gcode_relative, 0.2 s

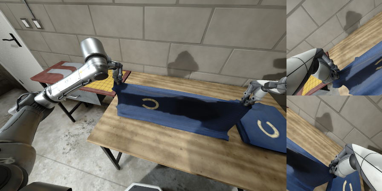R 522 -414 228, 0 0 -100, 99 -14 0, 0, tips 17 41 135, 26 54 136, 8 56 137, -11 51 132. L 603 208 228, 0 0 -100, -99 12 0, 0, tips 16 -38 135, 25 -53 135, 6 -55 137, -11 -51 131. Base. Head 7 44. Camera 137 9 583, 72 9 -69, 13 -99 0

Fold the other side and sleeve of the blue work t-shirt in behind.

T1 G91 G1 X-19.2 Y2.0 Z8.4
T2 G91 G1 X-19.1 Y2.3 Z8.5
